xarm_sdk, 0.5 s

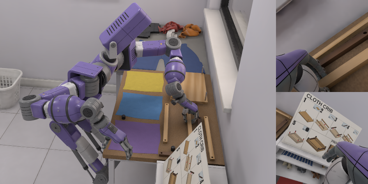R 336 -466 203, 0 0 -100, 100 0 0, 96, tips 15 -12 123, 21 106 124, 4 106 125, -13 107 122. L 538 108 15, 0 0 -100, -96 -27 0, 17, tips 15 -31 124, 24 -63 125, 7 -63 125, -10 -40 62. Base. Camera 766 -1519 1209, -27 80 -53, 94 33 3
right.set_servo_cartesian([336.1, -465.9, 202.9, 180.0, 0.1, 90.1])
right.set_gripper_position(850)
right.move_thumb(15.0, -12.0, 123.1)
right.move_index(21.1, 105.7, 124.2)
right.move_middle(4.0, 106.3, 125.3)
right.move_ring(-12.5, 106.7, 121.6)
left.set_servo_cartesian([538.2, 107.5, 14.8, -179.9, -0.1, -74.4])
left.set_gripper_position(149)
left.move_thumb(15.4, -30.9, 123.9)
left.move_index(23.9, -62.6, 125.0)
left.move_middle(6.5, -62.8, 124.6)
left.move_ring(-10.1, -40.4, 61.9)
base.move(0.0, 0.0, 0.0)

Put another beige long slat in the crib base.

right.set_servo_cartesian([336.1, -465.9, 202.6, 180.0, 0.1, 90.1])
left.set_servo_cartesian([538.4, 107.9, 25.0, -179.9, -0.1, -74.5])
left.set_gripper_position(31)
left.move_thumb(15.3, -32.9, 123.1)
left.move_index(23.0, -60.6, 124.9)
left.move_middle(6.3, -61.0, 124.3)
left.move_ring(-10.1, -41.5, 58.1)
